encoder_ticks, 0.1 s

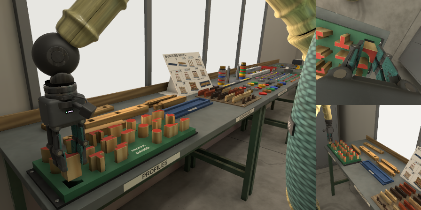R joints 139 -14 35 97 -19 -43 69, 660 188 90, 0 0 -100, 34 94 0, 33. Torso joints 550. Base. Camera 300 518 354, 37 -88 -29, -92 -39 1
3630,1883,2444,3150,1831,1557,2837,33,550,0,0,2048

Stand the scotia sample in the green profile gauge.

3615,1876,2436,3153,1828,1576,2838,23,550,0,0,2048
